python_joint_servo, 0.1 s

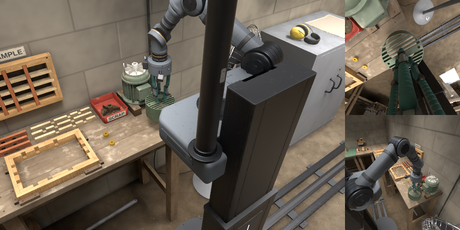R joints 91 -108 54 90 -11 40 -4, 460 -32 154, 1 0 -100, 19 -98 0, 31. Torso joints 903. Base. Camera -424 538 915, 62 -45 -64, -58 -81 1
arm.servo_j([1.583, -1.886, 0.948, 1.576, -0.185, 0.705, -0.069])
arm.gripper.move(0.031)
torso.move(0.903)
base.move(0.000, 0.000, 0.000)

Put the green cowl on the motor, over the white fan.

arm.servo_j([1.511, -1.816, 0.805, 1.578, -0.233, 0.874, -0.114])
arm.gripper.move(0.022)
